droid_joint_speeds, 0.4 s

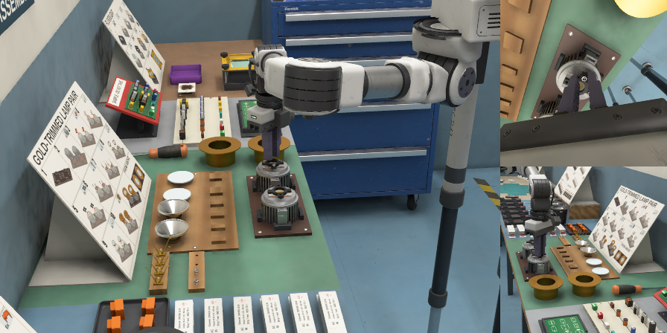R joints -37 100 94 130 85 80 139, 564 -173 89, 0 0 -100, -78 -62 0, 15. Torso joints 590. Base. Camera 766 1242 741, -10 -90 -43, -99 12 -2

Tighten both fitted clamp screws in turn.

[-0.08, 0.11, 0.02, 0.03, -0.06, -0.09, -2.07, 0.87, 0.000, 0.000, 0.000, 0.000]
